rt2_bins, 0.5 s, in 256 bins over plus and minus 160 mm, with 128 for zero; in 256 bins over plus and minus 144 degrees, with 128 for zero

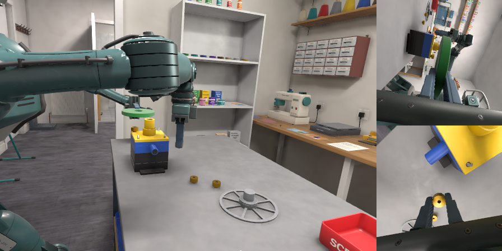R 512 -117 115, -1 0 -100, 50 86 0, 24. L 504 303 140, -15 -99 1, 1 1 100, 16. Base. Camera 203 -714 323, 48 85 -22, 88 -48 6

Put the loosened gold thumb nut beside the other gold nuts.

0 138 77 93 128 128 78 255 128 128 128 128 128 128 224 128 128 128
